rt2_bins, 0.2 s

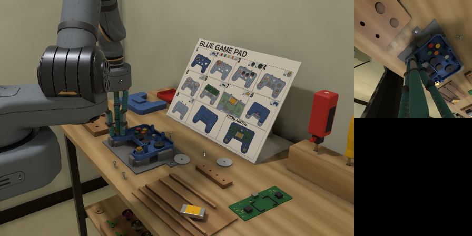R 392 189 49, 0 0 -100, 100 -4 0, 23. Base. Camera 13 -639 486, 54 74 -41, 81 -59 0

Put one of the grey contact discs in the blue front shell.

0 128 128 136 128 128 128 208 128 128 128
